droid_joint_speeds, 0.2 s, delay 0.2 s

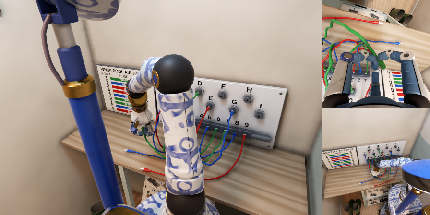R joints -29 7 26 116 -9 50 -15, 314 310 1083, 14 7 -99, 25 96 11, 3, tips 0 -8 132, 11 6 133, -8 1 132. Torso joints 581. Base. Camera -292 -167 1655, 73 46 -50, 49 -87 -7

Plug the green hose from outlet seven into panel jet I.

[0.36, -0.34, -0.37, 0.24, 0.26, 0.03, -0.43, 1.00, 0.000, 0.000, 0.000, 0.000, 0.000, 0.000, 0.000, 0.000, 0.000, 0.000, 0.000, 0.000, 0.00]
